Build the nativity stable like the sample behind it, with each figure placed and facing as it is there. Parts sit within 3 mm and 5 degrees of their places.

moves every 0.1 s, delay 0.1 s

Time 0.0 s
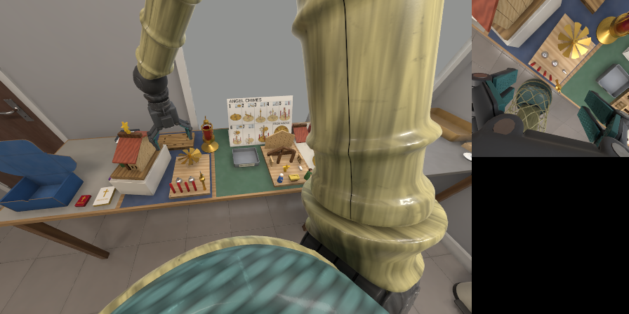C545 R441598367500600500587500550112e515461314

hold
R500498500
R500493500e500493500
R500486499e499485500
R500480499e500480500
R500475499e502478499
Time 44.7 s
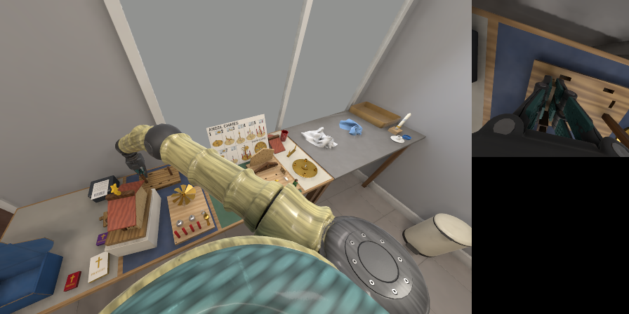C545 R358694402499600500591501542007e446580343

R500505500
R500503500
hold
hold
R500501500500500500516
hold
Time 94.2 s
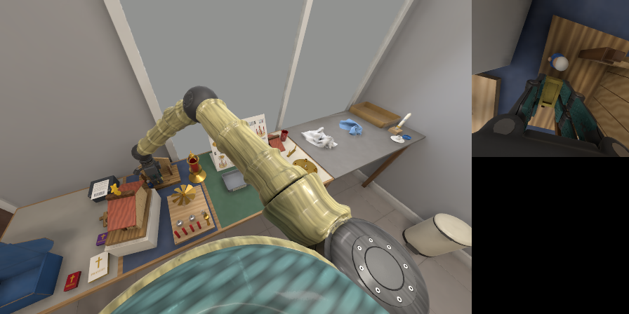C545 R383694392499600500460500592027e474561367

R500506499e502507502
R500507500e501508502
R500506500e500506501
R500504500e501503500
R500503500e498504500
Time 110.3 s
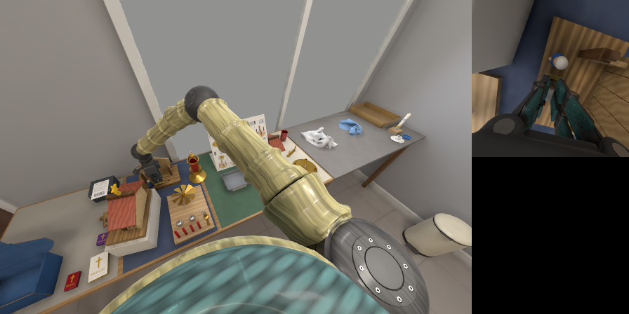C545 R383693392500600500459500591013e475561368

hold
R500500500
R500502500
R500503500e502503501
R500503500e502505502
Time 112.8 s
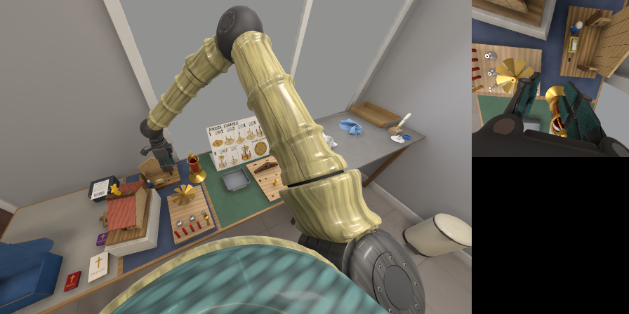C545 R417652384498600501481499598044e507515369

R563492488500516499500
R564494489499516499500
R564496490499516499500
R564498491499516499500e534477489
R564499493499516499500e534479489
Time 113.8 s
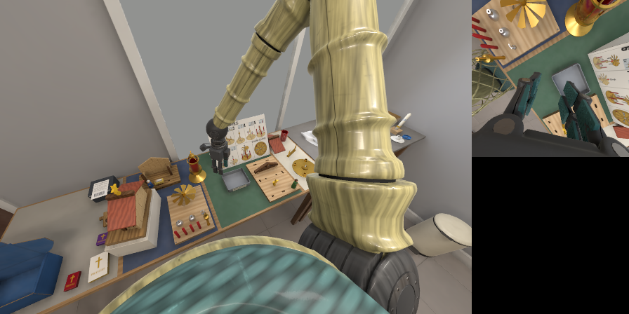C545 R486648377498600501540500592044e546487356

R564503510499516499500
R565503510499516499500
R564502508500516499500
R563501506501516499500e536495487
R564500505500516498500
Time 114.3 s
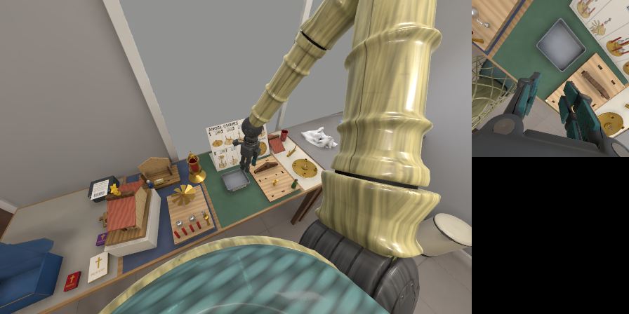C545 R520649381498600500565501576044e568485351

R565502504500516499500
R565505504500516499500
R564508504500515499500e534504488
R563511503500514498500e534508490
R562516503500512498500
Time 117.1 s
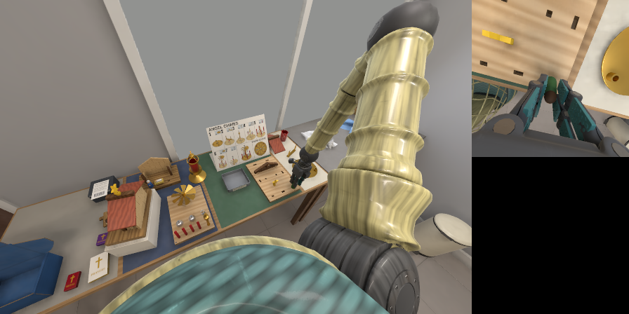C545 R590691384500600501591500541021e598515364

hold
R499500499
R499496499
R499490499
R499480499e510484485
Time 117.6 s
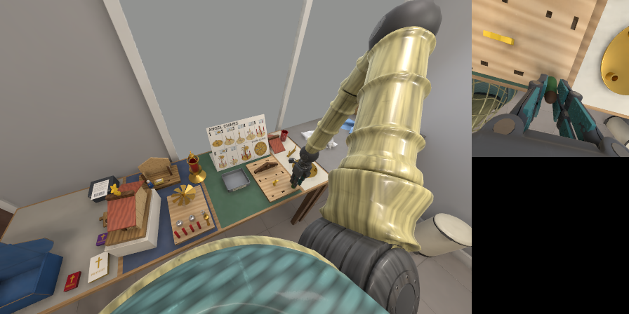C545 R590690384499600501591500541021e598515363

R498468499e516476475
R487460499e510469473
R471456499e494466478
R455460499e476467488
R444468499e465473496
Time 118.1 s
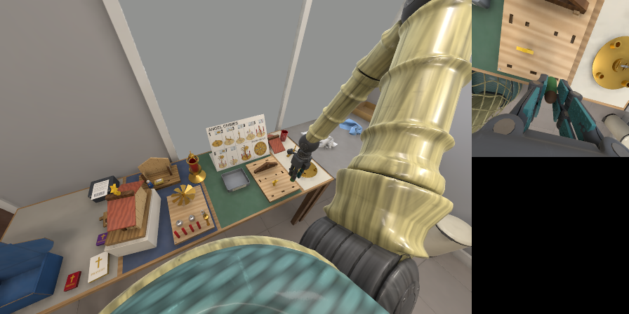C545 R581671385499600501591500541021e599500352

R439476498e459480502
R438482498e458485504
R437486498e456488505
R436489499e456491505
R434490499e457494505
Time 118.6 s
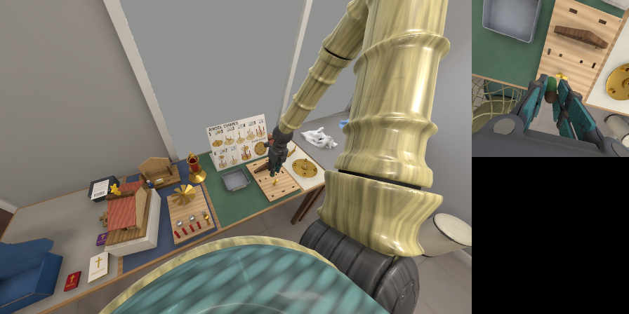C545 R548660384500600501591500541021e575489353

R434491498e458496504
R434492498e459498503
R435494498e459500503
R435494499e461501502
R434495499e462503502
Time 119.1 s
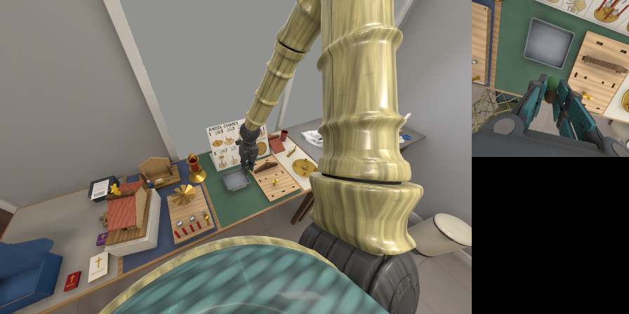C545 R513656383500600500591500541021e549486355

R434495499e463504501
R434494499e463505500
R435493498e465505499
R435493497e466507499
R434493498e466508498
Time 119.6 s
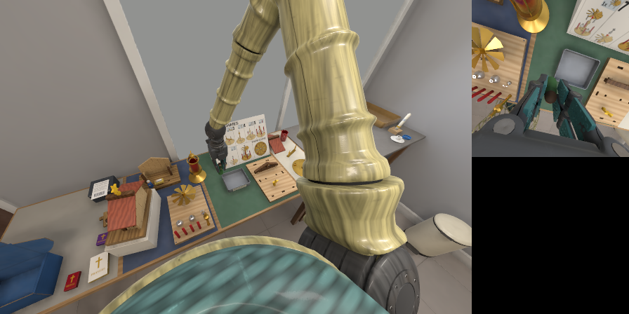C545 R477653382500600500591500541021e528488355

R434493498e466509498
R435493499e467510498
R435494499e466512498
R435496502e466516499
R436498505e465520501
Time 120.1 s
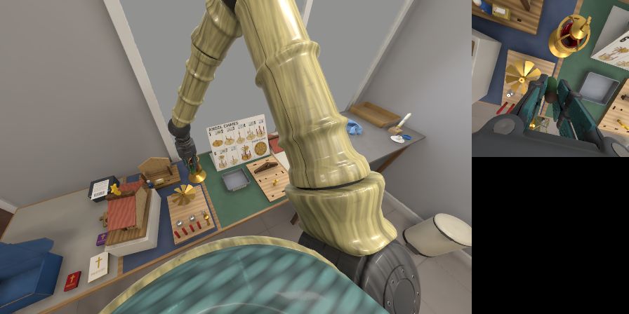C545 R441649381500600500591500541021e508493354

R437503510e465525503
R439511515e464533506
R443521520
R448530523
R457540523
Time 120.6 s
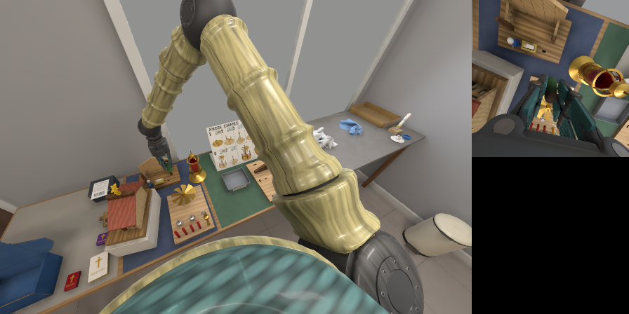C545 R408655389500600499591500541021e488509356

R467550520
R480552515e479552511
R491548508
R498538503
R501525501
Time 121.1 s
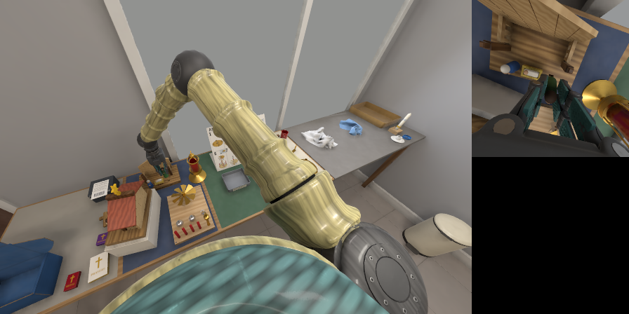C545 R395680396500600499591501541021e474537361

R502513501
R502505501500500500500
hold
hold
hold
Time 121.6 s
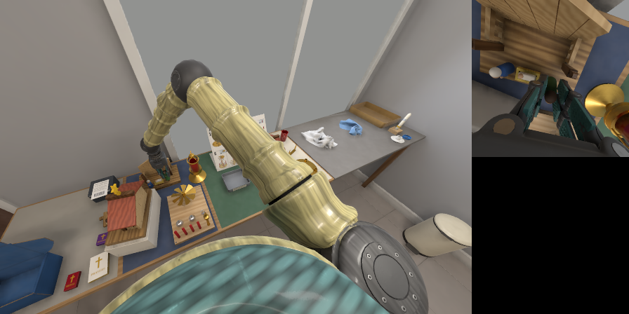C545 R395686397499600500591501541021e472542362

hold
hold
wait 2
R500501499
R501502499500499500500
R501503500
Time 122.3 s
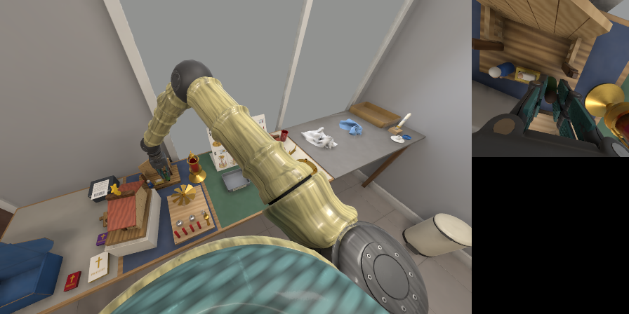C545 R395686397499600500591501541021e472542362

R500504500
R500505500501500501500
R500505499
R500505500
R500506500
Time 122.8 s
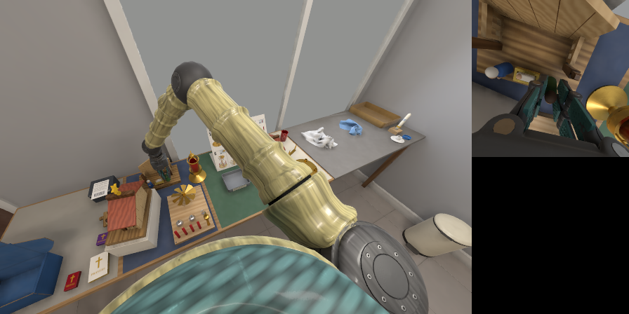C545 R395688397498600501591502542021e472543362

R500506500
R500505500
R501503500
R501503500
hold
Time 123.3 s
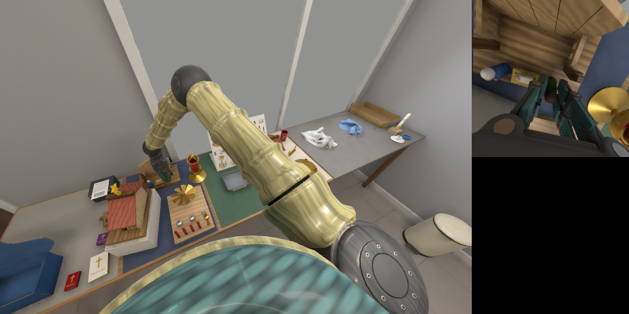C545 R395690397498600501591501542021e471545362

hold
R501502500500500500514
R501500500
hold
R500497500
R500492499
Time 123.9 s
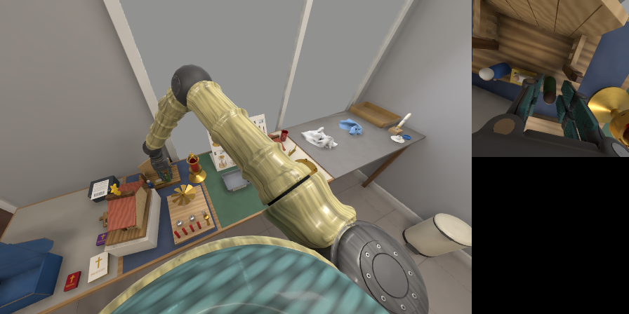C545 R395690397498600500591502542035e471545362

R499486500
R500473500
R502462499500500499505e511472498
R509452493
R518450486
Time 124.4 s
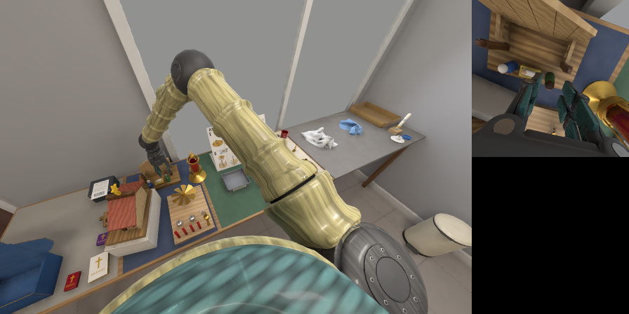C545 R396677396499600501591501541040e474536361

R531457479499498500500
R543467474499495500500
R551477473499490500500e535458496
R556484474499486499500e538465499
R559490478499483499500e540472502
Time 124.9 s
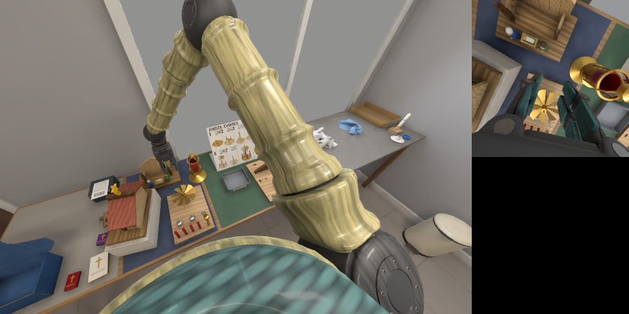C545 R417658384498600501586502551040e489509357

R560494484500481499500e543478505
R562496493500479499500e546484509
R563497501499479499500e550489511
R562498508499480499500e555494514
R561500515499480499500e558500515
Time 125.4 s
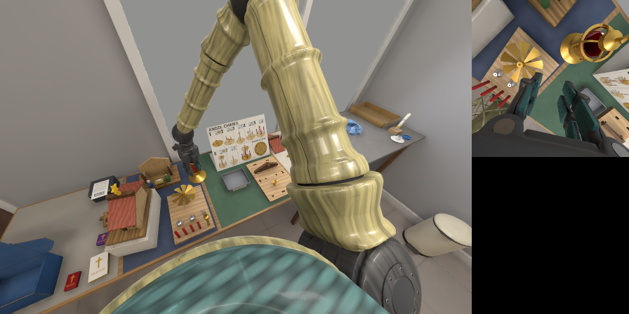C545 R450654379498600500562501579040e513497359

R560501521500480499500e560504515
R558501524500480499500
R556501526500480499500
R555503528500480499500e561513509
R555505529500480499500e562518508
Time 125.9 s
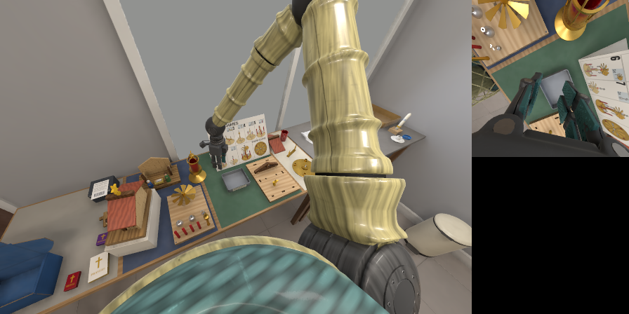C545 R482655392499600500528500596040e546499366

R555505529500480499500e561518504
R556506528501480499500e558518500
R556507526501480500500e556519497
R556509525501481500500e554521496
R556511524501481499500e551522494
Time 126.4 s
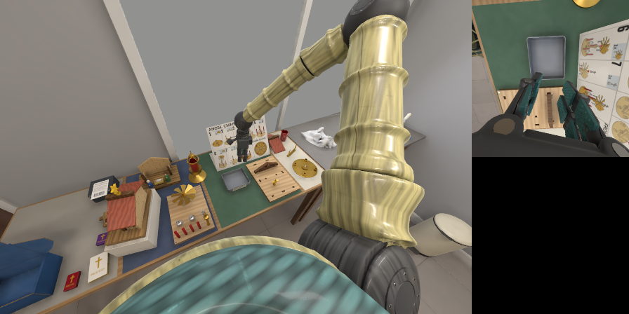C545 R513658407499600500490500599040e581510367

R556514522501481499500e548523492
R556517521500483499500e545525491
R553521519500487500500e538525493
R549526517501492500500e530525495
R537531512501496499500e516523501
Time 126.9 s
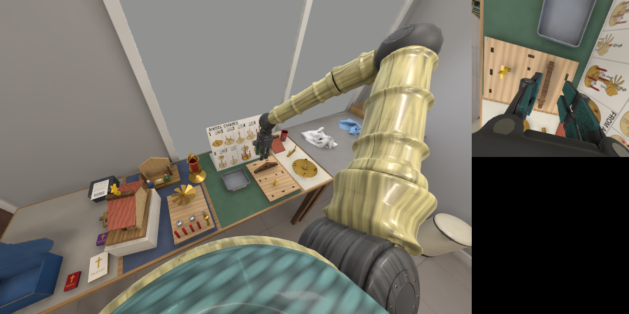C545 R544668418499600500460499592040e607524363

R524533507e505521506
R511525504
R503516501
R499507499
hold
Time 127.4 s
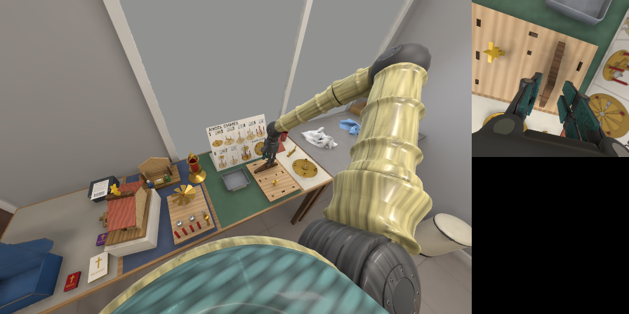C545 R554682421500600500458500591040e611534365

hold
hold
hold
R498499499
hold
hold
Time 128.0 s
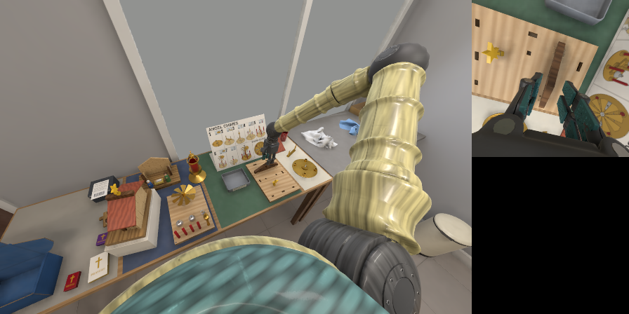C545 R553682421500600501459499591040e611534366

hold
R500503500
R500507500
R499513500
R499517500500500501500
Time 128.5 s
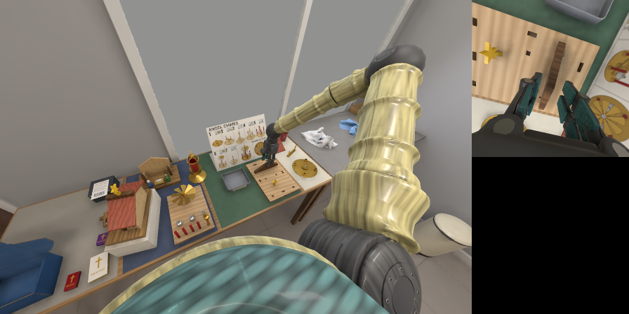C545 R553684421500600501459499591040e610535366

R500519500
R500519500e495513507
R499515499e495510506
R499509499500500500460e496506504
R499503500e498503502
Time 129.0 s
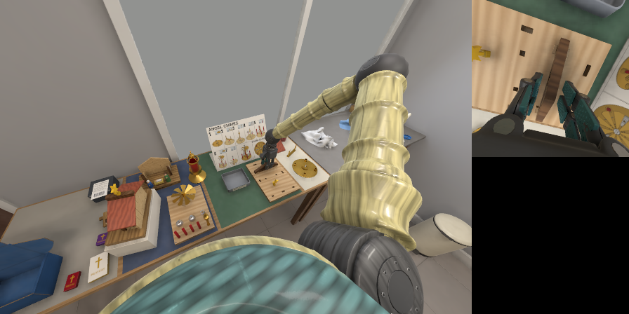C545 R553694421499600500459500591040e607540370

R500501499e500501500
Re500500500
hold
hold
R500498499
R500493499
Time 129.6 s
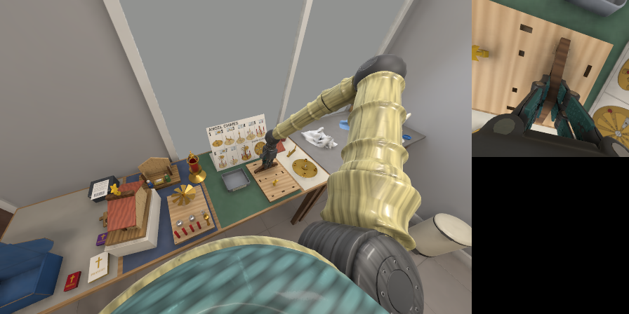C545 R553694421499600500458499591014e606541371

R499486500
R499475500e509487491
R496464499e512482487
R488453497e508476486
R478447496e501471487
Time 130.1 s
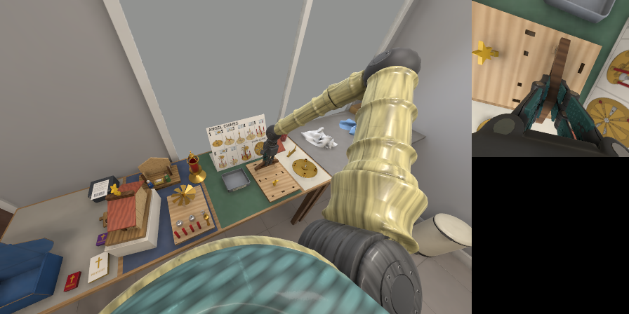C545 R553684421499600501458499591014e610535366

R466449495e492471492
R457454493e481473498
R450460492e473474502
R447465493e469477505
R445470492500500500500e466480507
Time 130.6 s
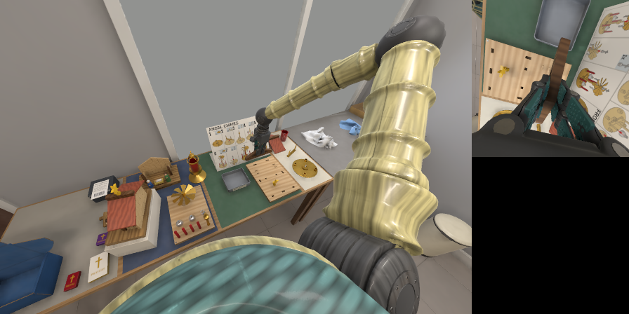C545 R534658419499600501459499591014e604519363

R443473492e463482507
R442475492e460485507
R442476492e460486506
R442478492e459488506
R441479492e458490505
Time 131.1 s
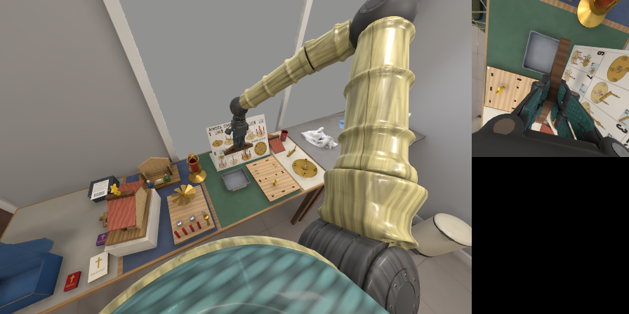C545 R503644415500600501459499591014e582509367

R441479493e458491504
R440480494e457492503
R439481494e455494503
R439484494e455497502
R439487494e454500502
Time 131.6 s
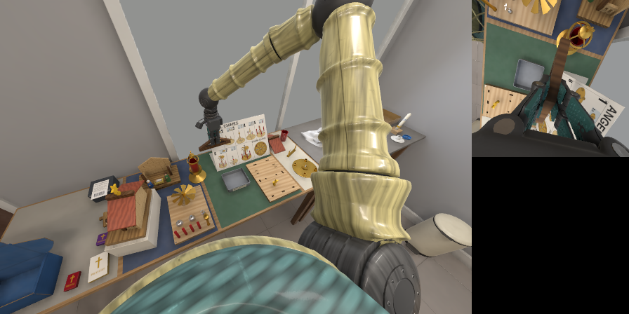C545 R470633411500600500459500591014e558504369

R439491494e452503502
R438493494e450505501
R438495493e450507499
R438498492e450510498
R438501492e449513497
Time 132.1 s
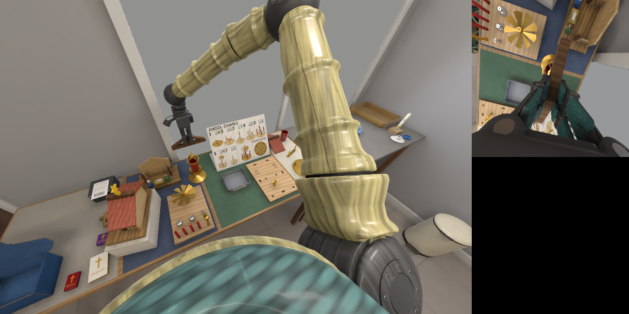C545 R435628408500600500459500591014e530506370

R438505492e448517496
R438509493e448521496
R441516493e448525495
R443523493e449531495
R450534494
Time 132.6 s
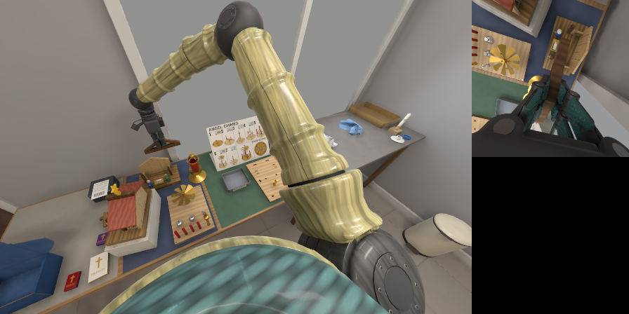C545 R401632404500600500459500591014e501517368

R457543495
R467551496
R478555498
R489551499e483537502
R496542501
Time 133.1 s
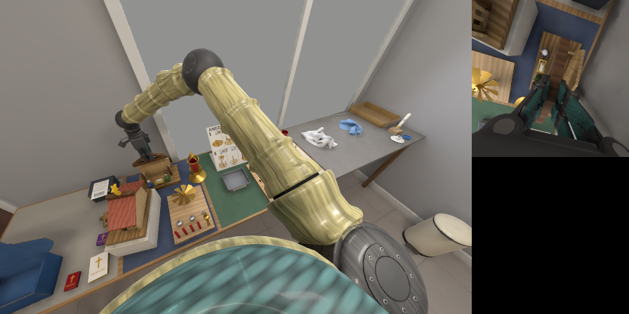C545 R380656401500600500459500591014e479539365

R501529502
R502518501
R501508500
hold
hold
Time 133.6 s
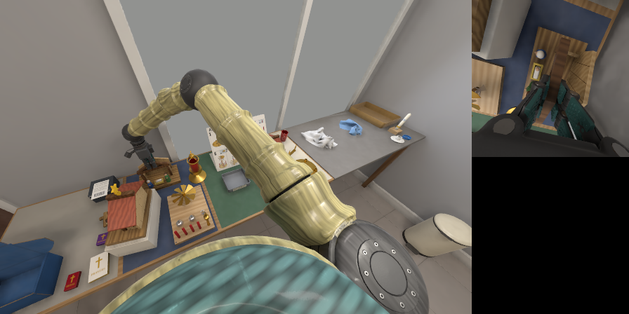C545 R379671401499600500459499591014e475549366

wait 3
R501499500
hold
hold
R500500500
hold
hold
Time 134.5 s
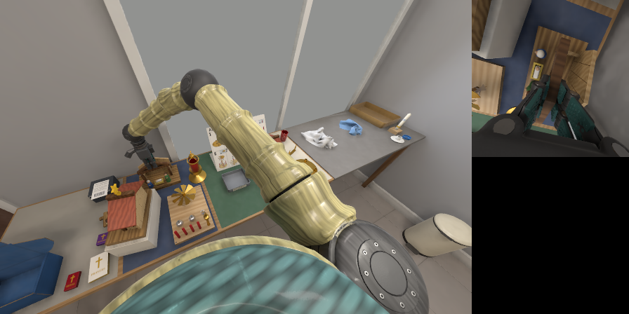C545 R379671401499600500459499591014e476549366

R499502500
R499504500
R499505499
R500504499
R500504499
R500504500
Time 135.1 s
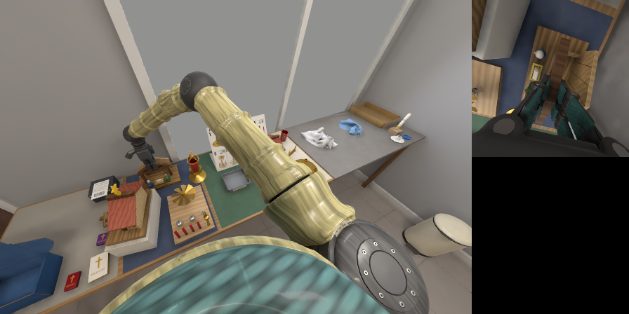C545 R379673401499600500459499591014e475550366

R500505500
R500505500
R500505500
R500504499
hold
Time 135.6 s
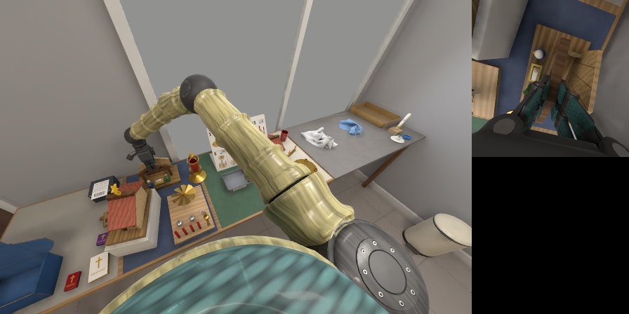C545 R379676401499600500459499591014e474552366

hold
hold
R500501500500500500517
R501500500
hold
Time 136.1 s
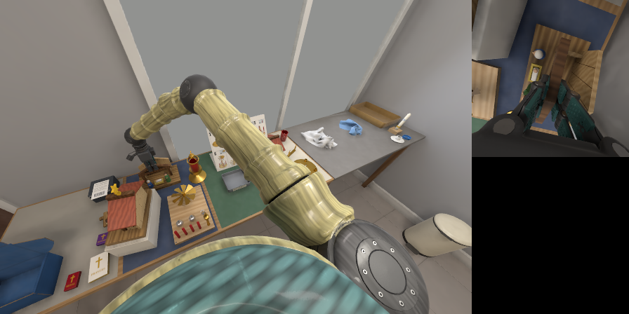C545 R379676401499600501459499591022e474552366

R500498500
R500493499
R500485499
R500472500
R502459501500500500515e512475501
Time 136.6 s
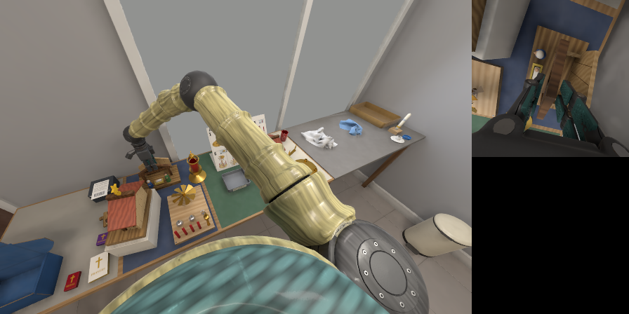C545 R379671401499600501459499591031e475550366

R512451505
R524449509
R537455515499500500500
R548465519
R556476522e550474513
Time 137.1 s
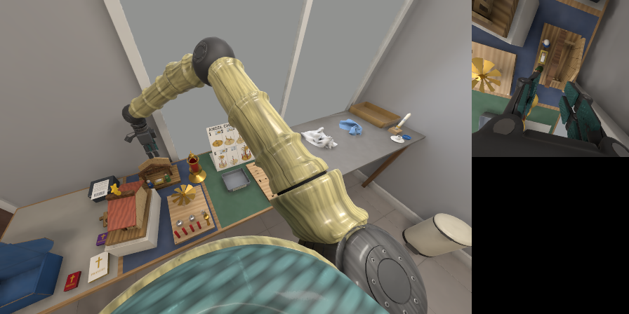C545 R391646406498600501459499591046e488531368

R558483522e551480513
R559488522e550484512
R560490523e549486510
R561493523e549490509
R560495522e548492507
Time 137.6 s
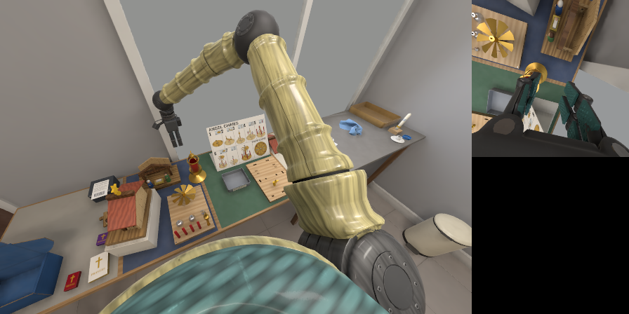C545 R423638418498600500459499591046e515519374

R560496523e548493505
R559496522e547496504
R560496522e548498503
R560496521e547499501
R561495522500500499500e546499499
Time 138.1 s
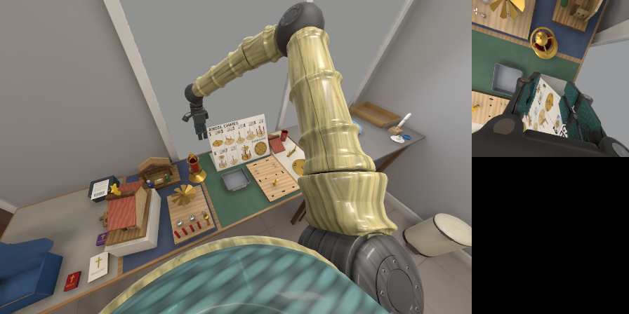C545 R456636430498600500459499591046e542516376

R559495521e545501498
R558495521e544502497
R559495521e543503496
R560495521e542504494
R559494521500500499500e541506493
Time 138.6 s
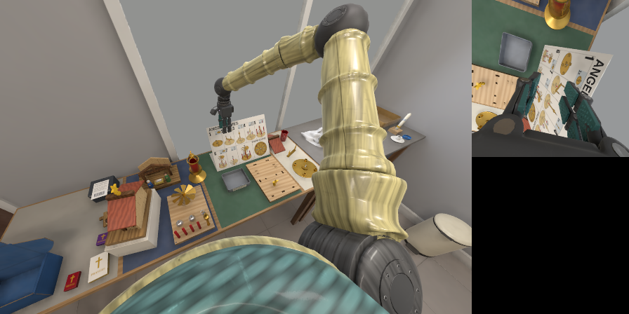C545 R489633442499600500459499591046e568517374

R559495522e539508493
R559495522e537508493
R559496522e534509493
R558496523e532510492
R558498524e529512493
